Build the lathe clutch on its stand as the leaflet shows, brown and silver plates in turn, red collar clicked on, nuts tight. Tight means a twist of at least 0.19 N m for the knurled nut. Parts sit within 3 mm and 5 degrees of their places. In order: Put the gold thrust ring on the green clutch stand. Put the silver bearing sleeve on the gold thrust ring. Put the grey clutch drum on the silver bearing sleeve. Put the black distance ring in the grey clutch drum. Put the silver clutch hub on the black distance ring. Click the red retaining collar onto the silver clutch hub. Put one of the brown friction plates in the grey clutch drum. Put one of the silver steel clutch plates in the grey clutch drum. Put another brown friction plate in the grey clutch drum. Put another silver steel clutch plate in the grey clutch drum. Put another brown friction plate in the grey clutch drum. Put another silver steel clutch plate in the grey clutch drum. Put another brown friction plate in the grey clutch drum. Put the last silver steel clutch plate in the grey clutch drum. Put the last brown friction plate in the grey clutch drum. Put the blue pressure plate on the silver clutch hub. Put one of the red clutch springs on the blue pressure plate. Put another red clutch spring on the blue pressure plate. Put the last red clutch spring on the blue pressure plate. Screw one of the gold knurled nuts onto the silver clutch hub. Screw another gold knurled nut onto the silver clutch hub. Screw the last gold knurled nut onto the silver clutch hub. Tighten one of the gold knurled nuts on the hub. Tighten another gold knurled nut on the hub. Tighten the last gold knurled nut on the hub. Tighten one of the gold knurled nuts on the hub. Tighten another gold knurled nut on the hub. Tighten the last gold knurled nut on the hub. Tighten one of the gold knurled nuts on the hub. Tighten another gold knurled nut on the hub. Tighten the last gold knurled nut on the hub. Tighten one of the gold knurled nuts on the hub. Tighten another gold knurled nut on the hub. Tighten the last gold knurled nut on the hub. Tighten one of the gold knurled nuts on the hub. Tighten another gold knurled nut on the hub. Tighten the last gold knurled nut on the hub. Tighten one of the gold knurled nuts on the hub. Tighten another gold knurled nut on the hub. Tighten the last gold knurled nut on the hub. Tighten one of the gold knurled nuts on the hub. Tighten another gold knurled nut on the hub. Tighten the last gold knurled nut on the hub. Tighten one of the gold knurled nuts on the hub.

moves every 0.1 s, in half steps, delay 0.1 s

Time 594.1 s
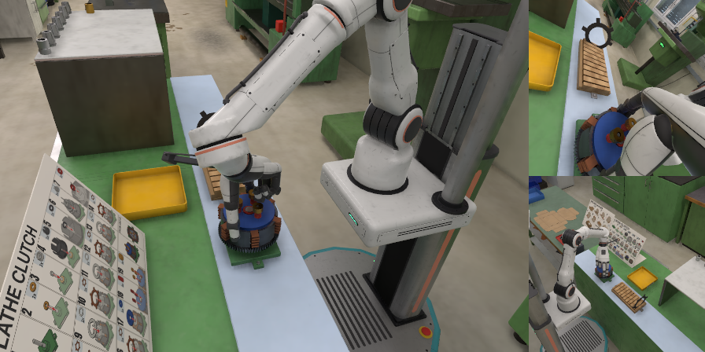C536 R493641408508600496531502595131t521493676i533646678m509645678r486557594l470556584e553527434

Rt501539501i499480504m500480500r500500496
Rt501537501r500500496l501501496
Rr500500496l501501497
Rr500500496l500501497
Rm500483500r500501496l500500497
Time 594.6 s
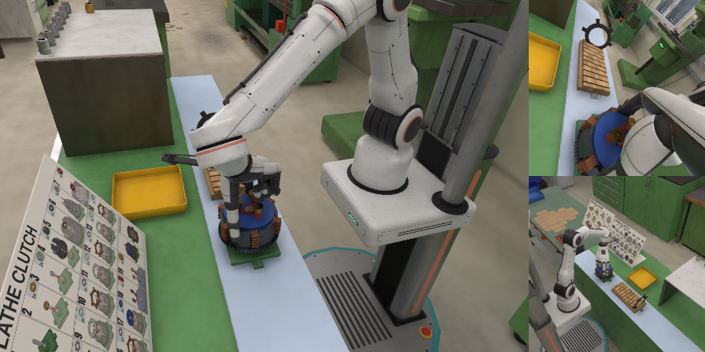C536 R493641408508600496531501595127t521495677i534645678m509642678r486557588l470557579e553527434

Rr500501496l500501497
hold
R502500499496496499500r499501496l500501497
R502500499496492499500
R500500500498490501500
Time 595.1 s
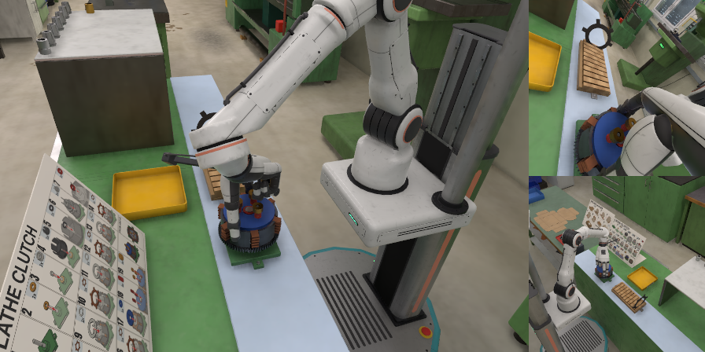C536 R493641408508600496530501595127t521495677i534645678m509642678r486558582l470558574e553527434

R500500500498488501500t501539501r500502499l500501499
R500500500497486499500
R500500500497488499500
Rt500539502m500484500r499502499
hold
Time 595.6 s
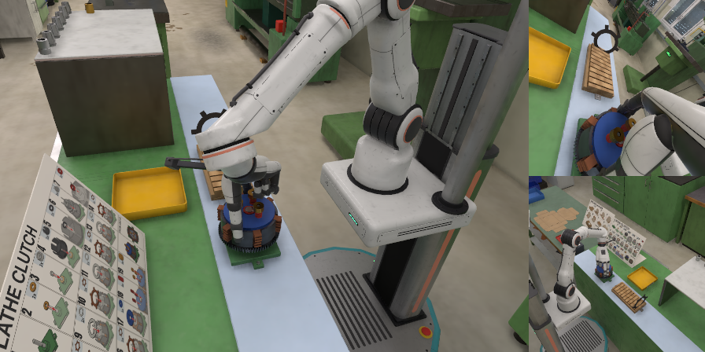C536 R493641408508600497521501598127t522495677i533644678m509642679r486560580l469560572e554526434

hold
R500500500496496501500
R500500500496492501500
hold
R499500498497498499500
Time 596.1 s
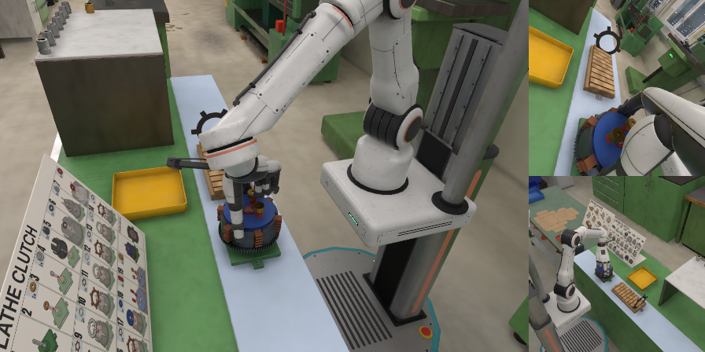C536 R493641408508600497518502598127t522494677i533644678m508642679r485561579l469560572e555526434

hold
Rt499539501m501484500
R501498502500500500500
hold
hold
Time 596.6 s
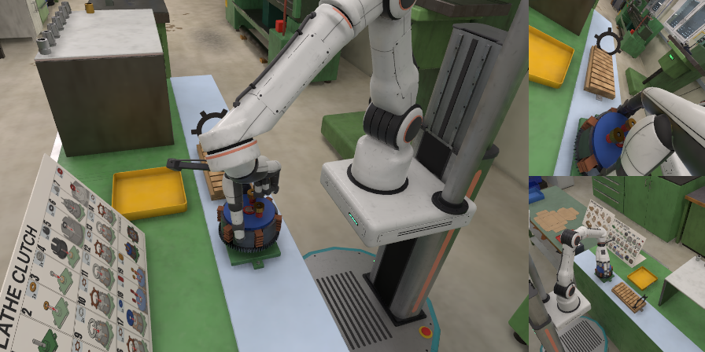C536 R493641408508600498518500598127t521494677i533644678m509642679r485561579l469560572e555526434

hold
Rt501533502i499487503m500487500
Rt500514502i500495502m500495500
Rt500499500i500501500m500501500
Rt500499500m500501500
Rt500499500i500502499m500501500
Rt500498500m500502500
